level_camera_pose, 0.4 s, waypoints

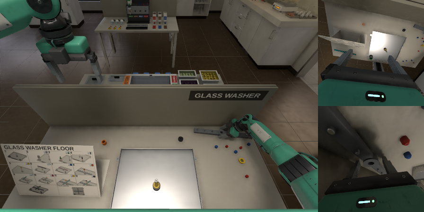R 417 847 518, -46 86 21, -42 0 -91, 68. L -248 283 371, 0 100 0, 100 0 0, 110. Base. Head 0 48. Camera 867, 0 75 67, 100 0 0
R604712380454586521458500409068 L438571343500600500600500500110 B500500500 E500500

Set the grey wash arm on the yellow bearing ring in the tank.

R604712379454586521458500409028 L438571342500600500600500500110
